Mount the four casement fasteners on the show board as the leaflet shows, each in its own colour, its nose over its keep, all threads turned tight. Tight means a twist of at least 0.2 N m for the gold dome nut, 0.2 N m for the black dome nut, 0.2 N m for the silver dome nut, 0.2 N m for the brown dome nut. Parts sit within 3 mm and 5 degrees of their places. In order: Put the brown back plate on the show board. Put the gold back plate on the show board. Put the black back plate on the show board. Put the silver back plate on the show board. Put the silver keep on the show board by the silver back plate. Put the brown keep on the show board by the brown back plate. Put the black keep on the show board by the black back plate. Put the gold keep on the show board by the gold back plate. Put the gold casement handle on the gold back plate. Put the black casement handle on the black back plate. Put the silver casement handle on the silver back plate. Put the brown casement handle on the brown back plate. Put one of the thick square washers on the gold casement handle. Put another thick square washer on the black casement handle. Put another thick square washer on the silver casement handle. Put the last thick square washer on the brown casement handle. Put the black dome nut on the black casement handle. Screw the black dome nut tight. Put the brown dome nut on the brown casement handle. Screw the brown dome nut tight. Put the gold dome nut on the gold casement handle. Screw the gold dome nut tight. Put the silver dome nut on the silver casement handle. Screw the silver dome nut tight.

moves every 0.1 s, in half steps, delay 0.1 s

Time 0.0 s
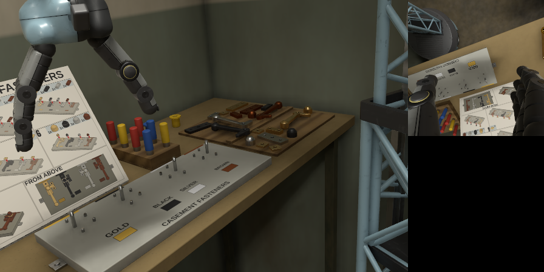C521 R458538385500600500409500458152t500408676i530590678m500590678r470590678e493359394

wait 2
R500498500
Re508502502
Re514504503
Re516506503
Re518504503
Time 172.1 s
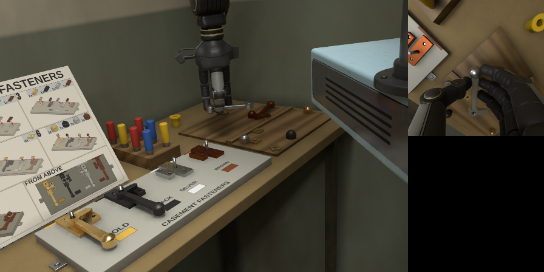C521 R506576504499600502481497598010t500481675i530516678m500514678r470514678e535417434

R485498413502420498500
R485498413502420498500
R485498413502422498500
R485498415502422498500
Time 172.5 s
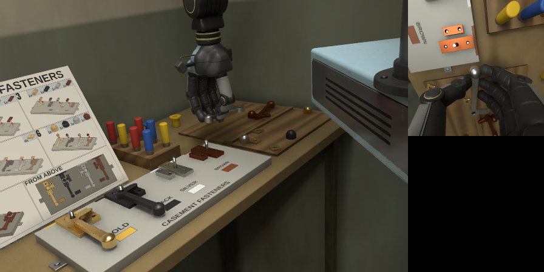C521 R504576486498600504431496573010t500481675i530516678m500514678r470514678e539410430

R485498413502422500500
R487498413502420500500
R487498415502422500500
R485498415502422500500
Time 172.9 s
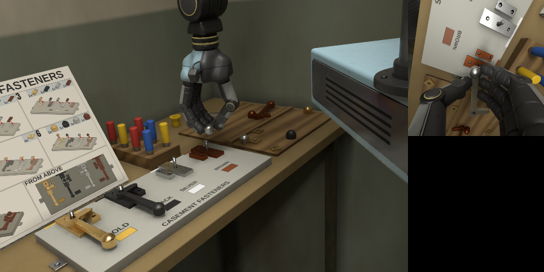C521 R501576469496600504403495524010t500481675i530516678m500514678r470514678e543405426

R483498415502422502500
R485500413500420502500
R487502413500420502500
R487504417500422502500
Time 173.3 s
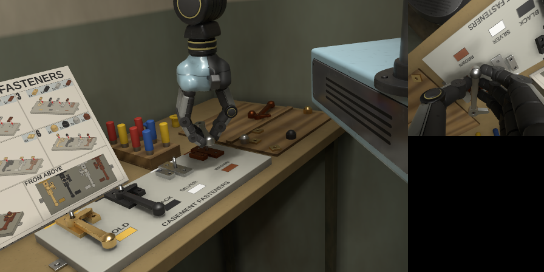C521 R498576451493600502405494468010t500481675i530516678m500514678r470514678e546403425

R487508425500430502500
R490512435500440504500
R493516453500454504500
R496516472500466502500
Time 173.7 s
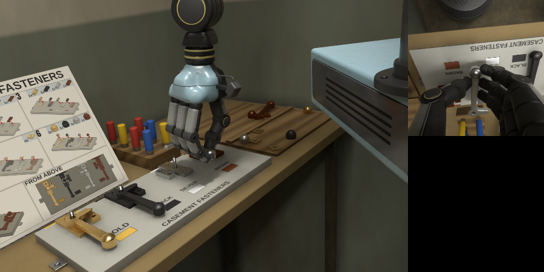C521 R495579438491600499428492431010t500481675i530516678m500514678r470514678e545404426

R499512488500480500500
R500506496
hold
hold
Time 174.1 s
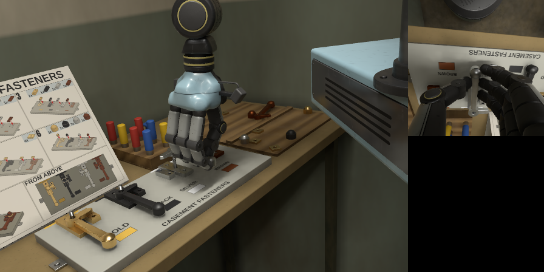C521 R495581436491600498435493425010t500481675i530516678m500514678r470514678e544405427

R500498500500500502500
hold
hold
hold
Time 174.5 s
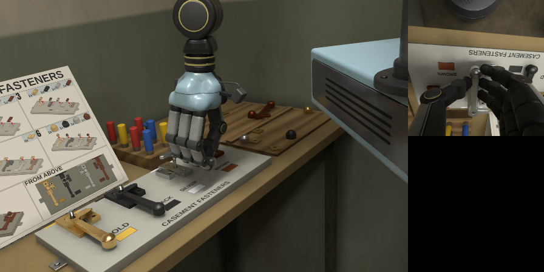C521 R495581436491600498435492425010t500481675i530516678m500514678r470514678e545405427

R500504500502502500500
R500508498
R498510498
R500510500
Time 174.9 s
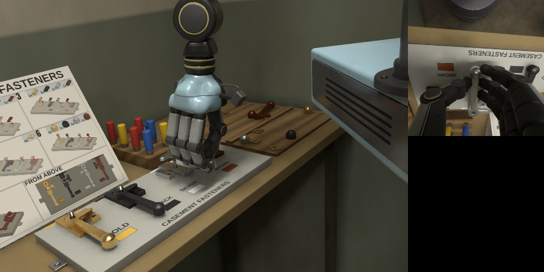C521 R495582436491600498434493425010t500481675i530516678m500514678r470514678e543406427

R502510500t500521491i500487495m500486495r500488495
R502510498
R500510498
R500510500
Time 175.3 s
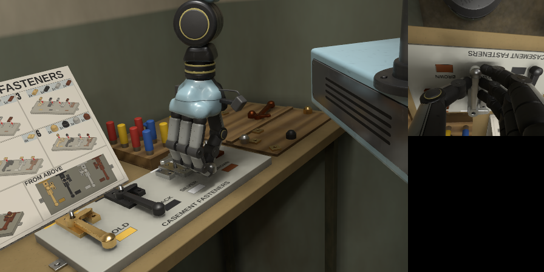C521 R495585436491600498434493425010t500481675i530516678m500514678r470513678e541407427

R502510500
R502510500
R502510500
R500510498
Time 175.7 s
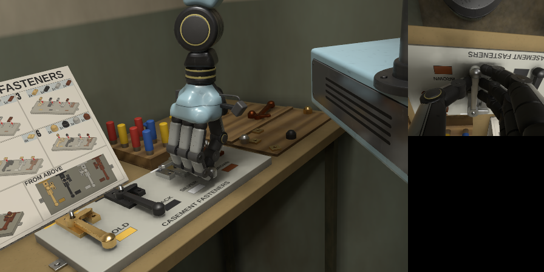C521 R495587436491600498434493425010t500481675i530516678m500514678r470513678e539409428

R500510498
R502510498
R502506500
R500498500
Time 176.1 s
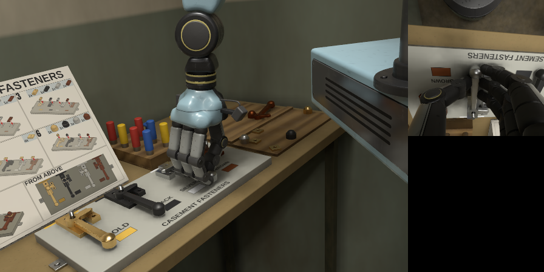C521 R495589436491600498434493425010t500481675i530516677m500514678r470513678e537410428

hold
hold
R502498500
hold
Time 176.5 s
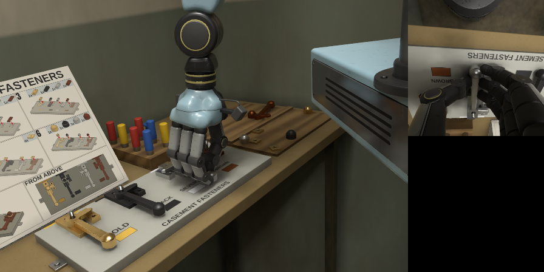C521 R495589436491600498434493425010t500481675i530516677m500514678r470513678e537410428

hold
Rt500520492m500487495
Rt500510497i500494498m500494498r500495498
Rt500500499i500500501m500500501r500501500
Rt500499500i500501500m500501500
hold
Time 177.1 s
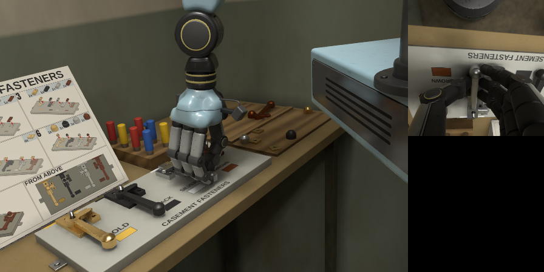C521 R495589436491600498434493425013t500479676i530517678m500515679r470515678e538410428

R500502500i500501499m500501499r500501499
Rt500499500i500502500m500501500r500502500
Rt500497500i500504500m500504500r500504500
Rt500496499m500503500r500503500
Ri500501500
